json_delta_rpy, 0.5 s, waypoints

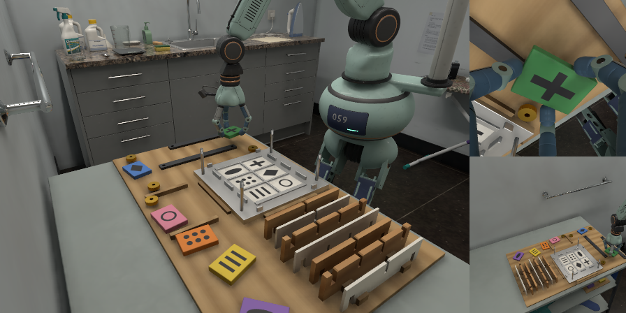R 423 -231 62, 2 -1 -100, -100 2 -2, 58, tips 0 -36 146, 33 18 146, -33 19 146. Base. Camera 1083 412 446, -64 -61 -46, -68 73 -1

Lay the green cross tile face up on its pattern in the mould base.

{"arm": {"position": {"x": 14.7, "y": 46.0, "z": 17.6}, "rotation": {"roll": 0.4, "pitch": -2.5, "yaw": 45.9}, "grip": 0.30, "thumb": {"thumb_x": 0.0, "thumb_y": 6.5, "thumb_z": -1.6}, "index": {"index_x": -9.9, "index_y": -4.0, "index_z": -2.0}, "middle": {"middle_x": 9.2, "middle_y": -4.7, "middle_z": -2.3}}}
